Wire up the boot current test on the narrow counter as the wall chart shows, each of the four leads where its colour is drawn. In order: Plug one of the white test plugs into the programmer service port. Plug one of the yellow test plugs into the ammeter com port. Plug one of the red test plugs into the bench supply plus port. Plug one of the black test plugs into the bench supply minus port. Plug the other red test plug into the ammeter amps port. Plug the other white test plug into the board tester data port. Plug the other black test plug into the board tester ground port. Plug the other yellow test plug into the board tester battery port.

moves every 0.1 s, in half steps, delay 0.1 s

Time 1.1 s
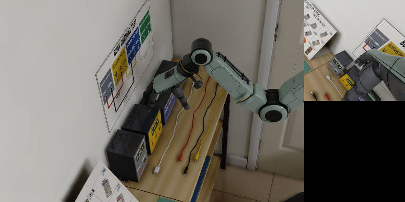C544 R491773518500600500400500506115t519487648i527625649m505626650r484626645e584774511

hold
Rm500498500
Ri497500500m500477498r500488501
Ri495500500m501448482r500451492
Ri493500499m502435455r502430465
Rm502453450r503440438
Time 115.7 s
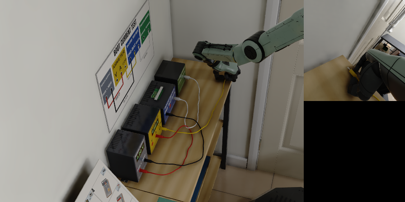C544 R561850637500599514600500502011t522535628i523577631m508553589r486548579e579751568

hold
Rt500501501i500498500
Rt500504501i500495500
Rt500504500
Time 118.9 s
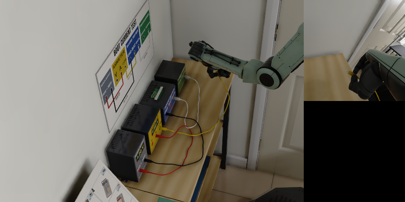C544 R549832621495599515594500533000t522543628i525566631m508554576r486551568e591766544

R453492443501464502500
R455494444501466502500
R456496446501466502500
R456500446502464504500
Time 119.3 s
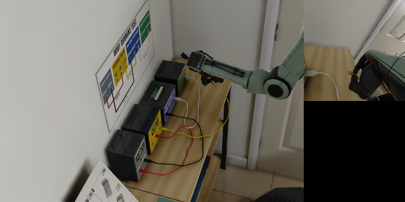C544 R538830608490598515582500557000t522543628i525566631m508554576r486551568e595769535

R459502447502464504500
R460504448501466502500
R458506449501466502500
R458508449502466504500
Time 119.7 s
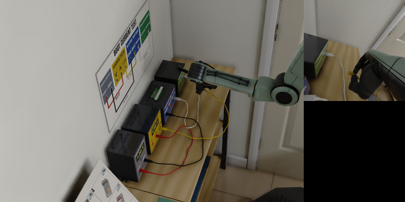C544 R528830596485598513564500577000t522543628i525566631m508554576r486551568e600771529

R459514451500468504500
R461520450499470503500
R465526455499476503500
R468528462499482503500
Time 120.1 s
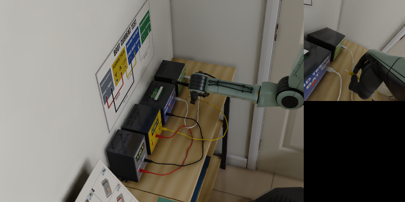C544 R519833585481598509543500590000t522543628i525566631m508554576r486551568e603772525

R475528470499486503500
R480524476501488502500
R489514487
hold
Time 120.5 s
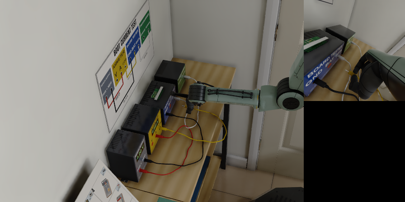C544 R513839577479598507532500595000t522543628i525566631m508554576r486551568e602772523

R500498500
hold
R496500502
R477502507497502495500
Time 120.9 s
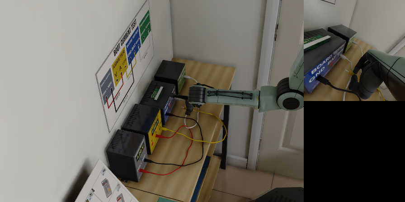C544 R513840577479598507531500595000t522543628i525566631m508554576r486551568e602772524

R459504511495506489500
R455502513495506489500
R460502513496504491500
R471500509
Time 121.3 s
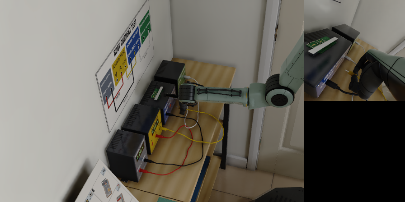C544 R506840579485599505534500594000t522543628i525566631m508554576r486551568e590769526

R483498506
R490498503
R490498503
R491500504
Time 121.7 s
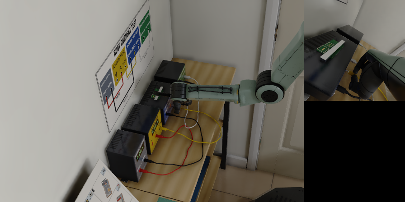C544 R501840580487599504535501594000t522543628i525566631m508554576r486551568e583766528

R493502503
hold
hold
R495500503
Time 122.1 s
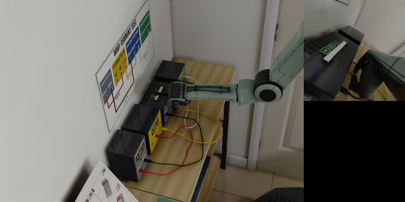C544 R500841581487599504535501594000t522543628i525566631m508554576r486551568e582766528

R488500503
R487498504
R484498503
R484498503
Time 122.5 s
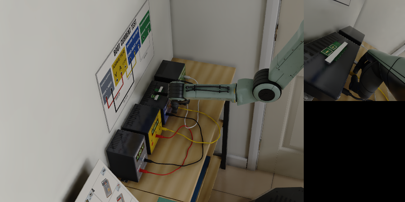C544 R499840581487599504535501594000t522543628i525566631m508554576r486551568e581765529

R482496504
R478496506
R476498505
hold
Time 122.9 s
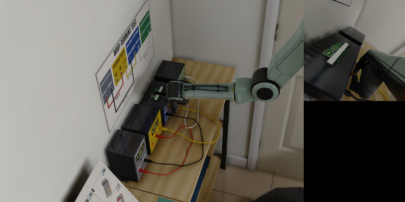C544 R497840582487599504535501594000t521544628i525566631m508554576r486551568e579764529

hold
R494498501t504517491i504483489
R502500499t501506497i501493497
Rt499500500i500500501
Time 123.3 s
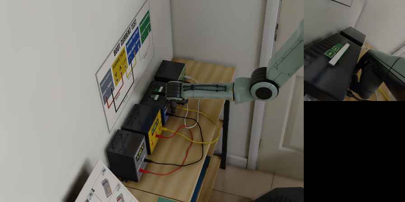C544 R497840582487599504535501594000t521544628i525566631m508554576r486551568e579764529

R501502497t500499500i500501500
Rt500499500
Ri500501499
Rt500497499i500503499
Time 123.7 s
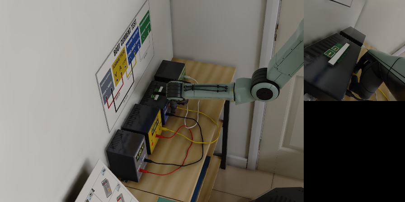C544 R497840582487599504535501594000t521542628i524568632m508554576r486551568e579764529

Rt500493500i499509499m500499504r500499503
R500500500t501490501i499511499m500499507r500498507
Rt501492501i499507500m500501508r500497508
Rt501494501m500500507r500498508
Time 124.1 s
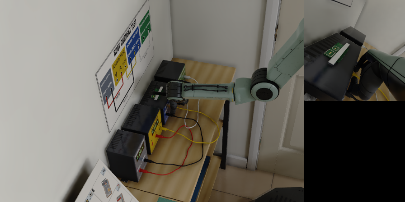C544 R497840582487599504535501594009t521536628i524576630m508553581r486549572e579764529

Rt501495501m500500506
R499504498502500499500m500499505r500500503
R503498496
R516482492500500500500t501497501r500500501
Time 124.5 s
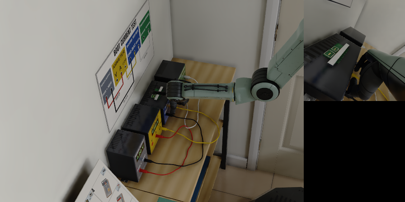C544 R497840582487599504535501594013t522533628i523578630m508553588r486548579e579764529

R533464486
R555456480t500502500i500499500m500500501
R570456475t500504500
R576452473t499504500
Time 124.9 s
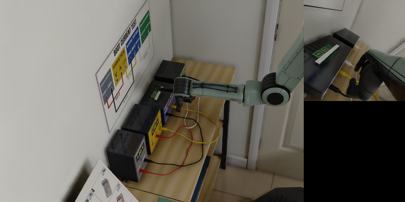C544 R506832578486599504535501594014t523532629i523578631m508552589r486548579e589769527

R576444473
R574438474
R572436474t500501500
R568438476
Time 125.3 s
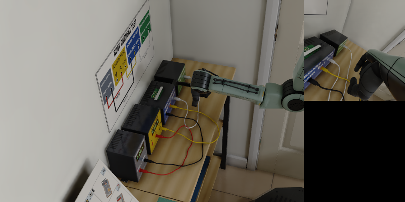C544 R523819572486599504535501594011t522535629i523577631m508552590r486548579e606773522

R564442476
R551454482
R534468488
R515484495
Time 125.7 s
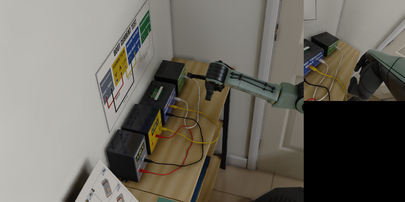C544 R536807567486599504535501594010t522536629i523577631m508552590r486548579e619774520

hold
hold
hold
hold
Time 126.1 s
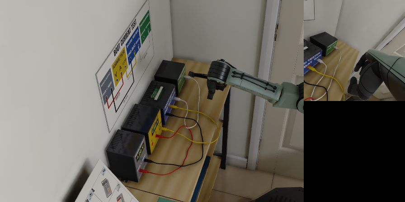C544 R536806567487599504535501594010t522536629i523577631m508552590r486548579e619774520

hold
hold
R500500500
hold
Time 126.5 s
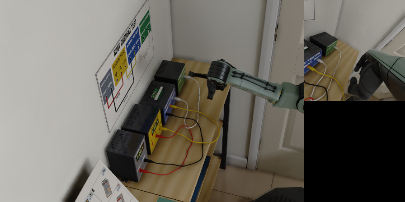C544 R536806567487599504535501594010t522536629i523577631m508552590r486548579e618774520

hold
hold
hold
hold
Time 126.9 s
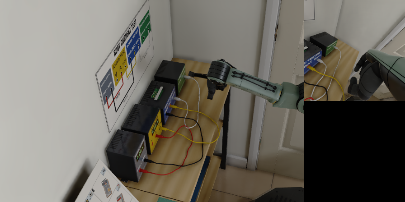C544 R536806567487599504535501594010t522536629i523577631m508552590r486548579e618774520

done
